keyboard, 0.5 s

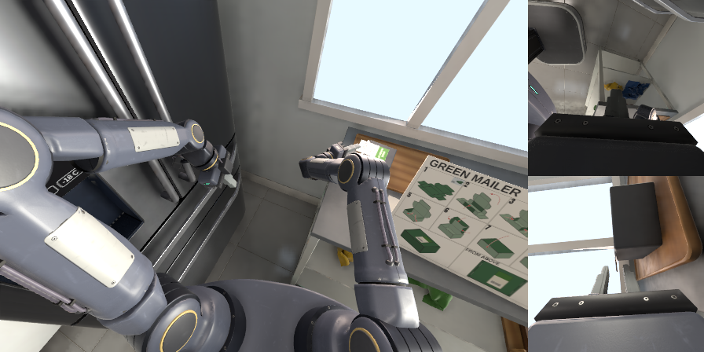R 374 625 625, 90 0 43, 0 100 0, 25. L -99 530 386, 36 93 11, 14 -17 97, 0. Base. Head 8 52. Camera 704, 0 79 62, 100 0 0

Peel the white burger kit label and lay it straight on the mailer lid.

R> d6 f1 w2 l1 x25
